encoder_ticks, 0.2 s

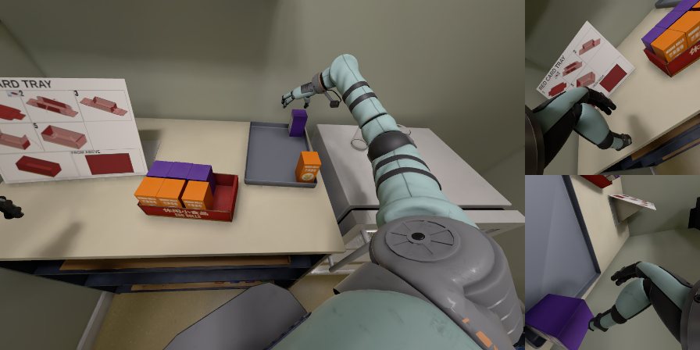R joints 53 65 -11 57 113 -83 -59, 628 -504 162, 46 -23 -86, 47 88 1, 73, tips 13 -3 104, 18 82 105, 3 82 105. L joints 45 85 -26 121 98 -77 51, 477 288 162, 0 0 -100, -94 35 0, 49, tips 13 -9 104, 17 -71 105, 3 -70 105. Torso joints 233. Base. Head -30 43. Camera 135 -42 504, 53 -37 -76, -50 -86 7
2648,2791,1921,2700,3330,1100,1376,73,13,-3,104,18,82,105,3,82,105,2555,3012,1754,3428,3160,1174,2627,49,13,-9,104,17,-71,105,3,-70,105,233,0,0,2048,1704,2536

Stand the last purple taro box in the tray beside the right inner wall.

2701,2769,1932,2568,3312,1097,1256,73,13,-3,104,18,82,105,3,82,105,2555,3013,1754,3428,3160,1174,2627,49,12,-9,104,17,-70,105,3,-70,105,233,0,0,2048,1705,2536
